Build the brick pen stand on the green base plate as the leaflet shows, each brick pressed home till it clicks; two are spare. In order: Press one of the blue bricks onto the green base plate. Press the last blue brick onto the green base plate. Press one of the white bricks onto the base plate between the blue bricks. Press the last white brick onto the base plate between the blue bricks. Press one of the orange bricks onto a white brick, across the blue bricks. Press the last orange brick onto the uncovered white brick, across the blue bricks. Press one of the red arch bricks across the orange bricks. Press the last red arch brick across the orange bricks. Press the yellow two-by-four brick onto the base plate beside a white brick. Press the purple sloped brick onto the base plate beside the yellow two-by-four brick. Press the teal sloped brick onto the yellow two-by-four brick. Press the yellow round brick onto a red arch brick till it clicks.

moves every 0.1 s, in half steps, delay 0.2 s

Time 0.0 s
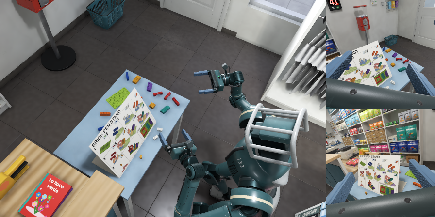C557 R557764458401507486487503599110e634831480 L522763384459520589589531534110e536812292

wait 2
B499498501
B499496503
B498494505
B497492507
B496490508
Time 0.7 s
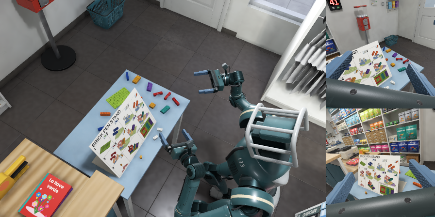C557 R557764458401507486486503599110e634831481 L523763384458520589589531535110e537812292

B496488509
B496487510
B495485512
B494483514
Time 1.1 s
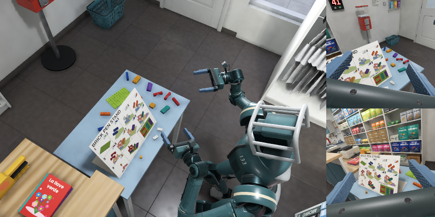C557 R557764460402507483484503599110e634831484 L525763385456520588588531537110e541812294

B494481515
B493479516
B493478518
B492476520
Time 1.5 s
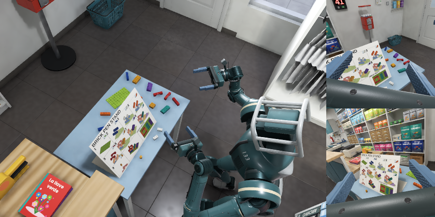C557 R557764464402507479479503598110e633831491 L528763387453520586586531540110e548812296

B492474521
B491473521
B490471523
B490470524
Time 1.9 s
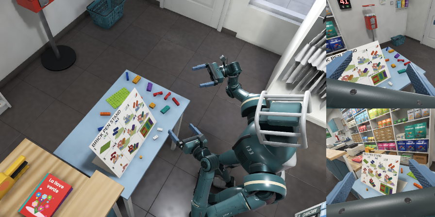C557 R557764468404507474474503596110e631831499 L533763390448520583584531545110e557812300

B490468525
B490468525
B489466527
B489464528
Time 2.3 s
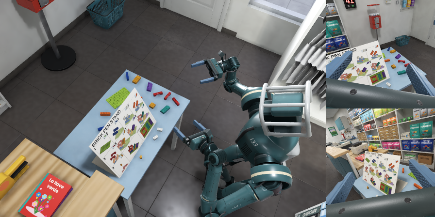C557 R557764474406507467467503594110e629831510 L538763395442520579580531551110e569812307

B488464529
B488463529
B488462530
B488461531
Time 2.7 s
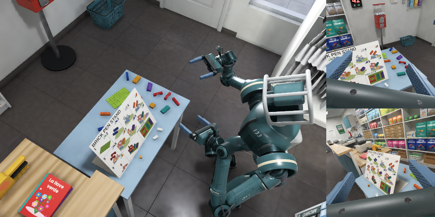C557 R556764481409507459459503591110e625831522 L544763400435520574576531558110e582812315

B487461532
B487459532
B487459532
B487459532
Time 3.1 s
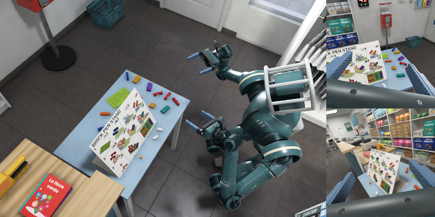C557 R555764488413507451451503587110e619831535 L550763406429520567570531565110e595812325

B487459533
B487458533
B487458534
B487457534
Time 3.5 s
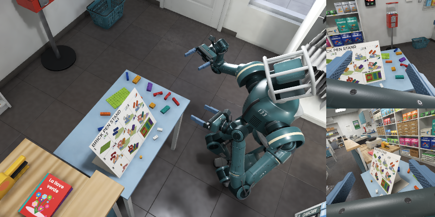C557 R553764494418507444444503583110e612831549 L555763413423520561564531570110e608812337

B487458533
B487458533
B487458533
B486458534
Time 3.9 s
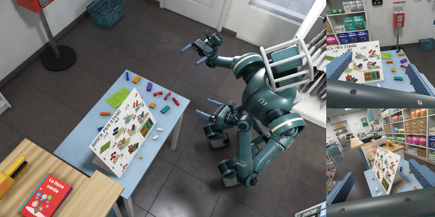C557 R550764503424507435435503576110e603831562 L561763422417520552556531577110e621812350

B487459533
B487459533
B487459532
B487460531
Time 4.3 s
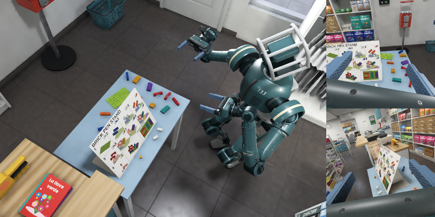C557 R546764509431507428428502569110e593831573 L565763430412520544548531582110e632812365

B488461531
B488462531
B488463530
B488464528
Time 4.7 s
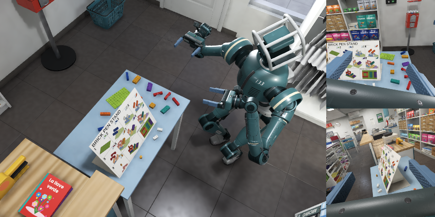C557 R542764515438507422422503562110e583831584 L568763438409520535540531586110e641812380

B488464528
B489465527
B489467526
B490468525
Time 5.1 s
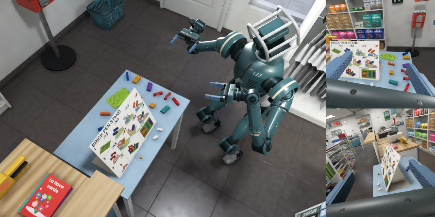C557 R537764521445507417417503555110e572831593 L570763446406520527533531589110e648812394

B490469525
B491471523
B491473522
B491474521
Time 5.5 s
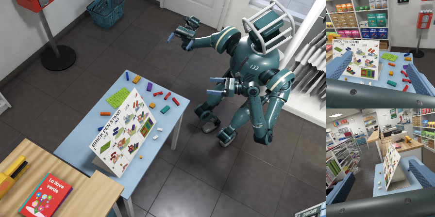C557 R533764525452507413413503549110e563831599 L571763453404520520526531592110e653812408

B492475520
B493477518
B493479517
B493480516
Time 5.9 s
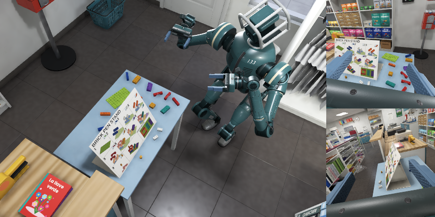C557 R530764529457507410410503543110e554831604 L572763459403520514520531593110e656812419

B494482514
B495484512
B495486511
B496488510
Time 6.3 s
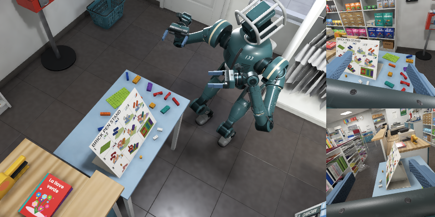C557 R527764531461507408408503539110e548831608 L572763463403520510516531594110e658812427

B496490508
B497492507
B498493505
B499495504
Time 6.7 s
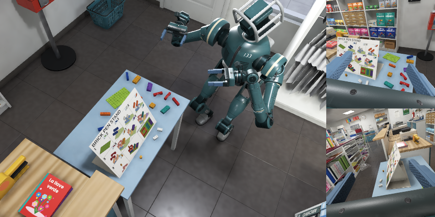C557 R525764532463507407407503537110e544831610 L573763466402520508514531594110e659812432

hold
B499499501
B499498501
B499497503
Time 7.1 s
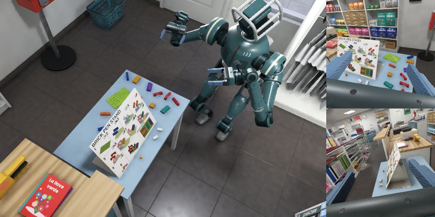C557 R524764532464507407407503536110e542831611 L573763467402520507513531594110e660812435

B498495504
B497493506
B497491507
B497489509
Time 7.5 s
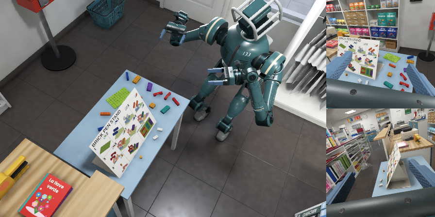C557 R524764533465507406406503535110e541831611 L573763467402520506512531594110e660812436

B496487511
B495485512
B494483513
B494482515
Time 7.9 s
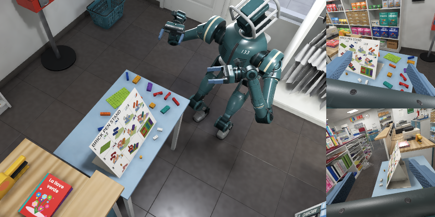C557 R522764534468507406405503532110e537831612 L573763470402520503509531595110e661812440

B494480516
B493478518
B492477519
B492476520
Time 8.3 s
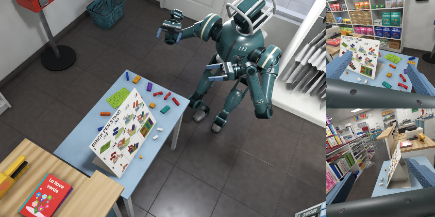C557 R519764536472507404404502528110e531831615 L573763474402520499505531595110e662812448

B492474521
B491472523
B491470524
B490469525
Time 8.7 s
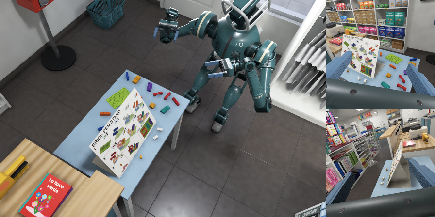C557 R515764538478507403403502522110e522831617 L572763479402520493499531595110e663812459

B490468527
B489467528
B489465528
B489464528
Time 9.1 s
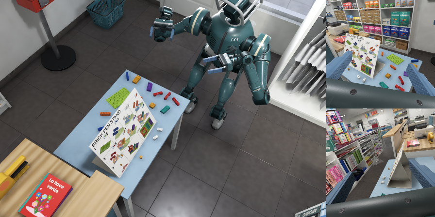C557 R510764540486507401401503515110e511831620 L571763486403520485492531595110e663812472

B489463530
B489463531
B488462532
B487461532
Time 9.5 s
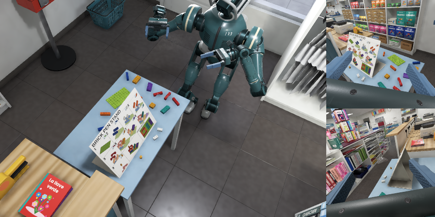C557 R504764542494507400400503506110e498831622 L569763494405520477484531594110e662812488

B487460532
B488459533
B488459533
B487459534
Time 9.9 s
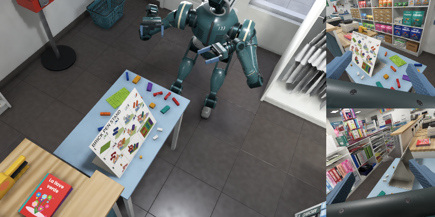C557 R497764544504507400400503497110e484831623 L567763502408520468475531592110e660812504

B487458534
B487457535
B487458534
B487458535
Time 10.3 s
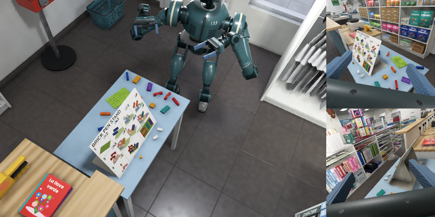C557 R489764545514507401401503486110e468831622 L563763510411520459466531589110e655812522

B487458534
B487458534
B487458534
B487458534
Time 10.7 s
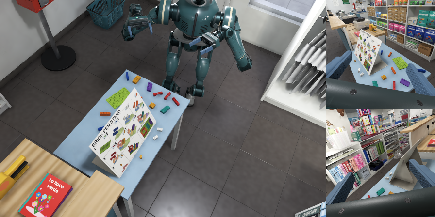C557 R481764545524507403403503476110e453831619 L559763518416520450457531585110e649812539

B487459533
B487459534
B488460533
B488460533
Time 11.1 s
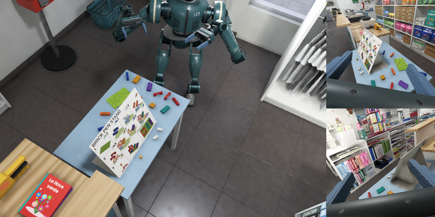C557 R474764544533507406406503467110e438831616 L553763525421520442449531580110e641812556

B488461532
B488461531
B488462530
B488463529
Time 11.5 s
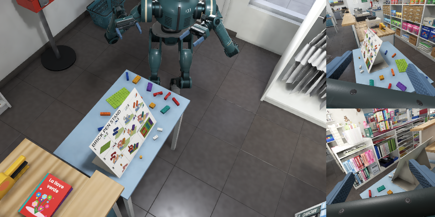C557 R467764543542507410409503458110e424831611 L548763532427520434441531575110e632812570

B489465529
B489466528
B490467528
B490468526
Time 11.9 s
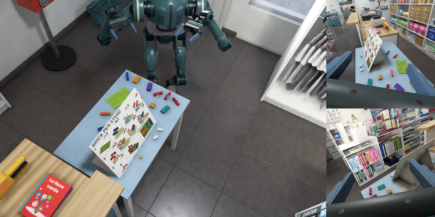C557 R460764541550507414413503450110e412831605 L542763537433520428435531569110e623812583

B490470525
B490471523
B491472523
B492474521
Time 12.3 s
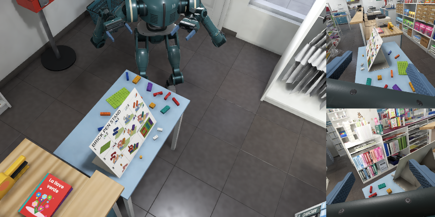C557 R455764539556507418417503444110e401831599 L536763542439520423430531564110e613812594

B492476520
B493477519
B493478518
B494480516
